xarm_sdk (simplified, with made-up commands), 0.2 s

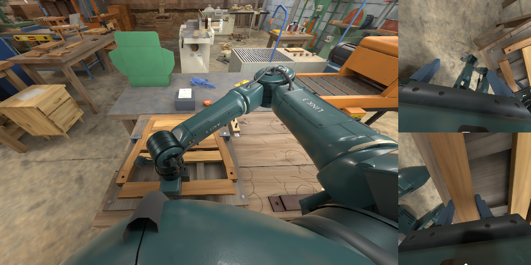R 288 -6 70, 0 -1 -100, 96 -27 0, 47. L 242 359 269, 1 0 -100, 50 -87 0, 110. Base. Head -17 46. Camera 106 -23 502, 66 -20 -72, -29 -96 0
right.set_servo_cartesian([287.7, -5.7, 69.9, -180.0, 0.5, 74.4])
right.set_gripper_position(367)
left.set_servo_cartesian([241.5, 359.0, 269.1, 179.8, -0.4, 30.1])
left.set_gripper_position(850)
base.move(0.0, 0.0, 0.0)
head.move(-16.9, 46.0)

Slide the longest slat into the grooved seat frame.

right.set_servo_cartesian([287.6, -2.5, 63.9, -180.0, 0.5, 74.4])
right.set_gripper_position(276)
left.set_servo_cartesian([241.5, 359.1, 269.1, 179.8, -0.4, 30.1])
base.move(-0.1, 0.0, 0.0)
head.move(-16.8, 46.0)
